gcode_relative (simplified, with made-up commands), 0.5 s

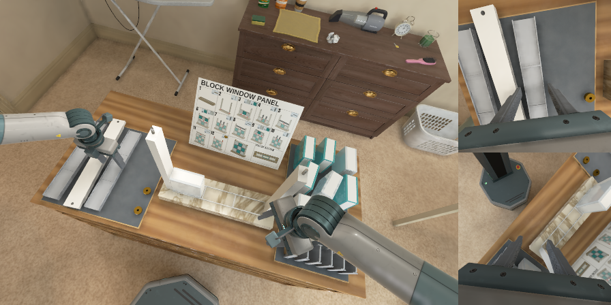R 535 -53 203, -2 17 -98, 60 79 12, 64. L 443 564 56, 0 0 -100, 34 -94 0, 69. Base. Camera 339 33 878, 45 20 -87, 56 -82 10

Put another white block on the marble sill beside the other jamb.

T1 G91 G1 X78.2 Y-88.3 Z-6.7 A-5.6 B-5.8 C12.4 S63.6
T2 G91 G1 X-0.1 Y-0.3 Z0.2
